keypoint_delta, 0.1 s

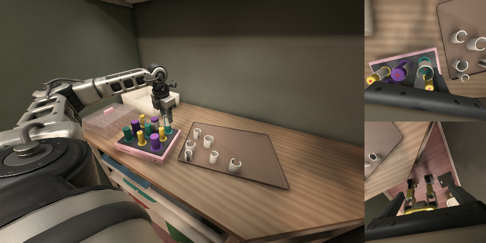R 283 164 23, 0 100 0, 72 0 -70, 110. L -71 308 485, 10 99 10, 69 0 -72, 36. Base. Head 44 34. Camera 434, 0 56 83, 100 0 0

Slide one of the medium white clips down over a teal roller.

R500500501 L500529501497500501503500495 B500500500
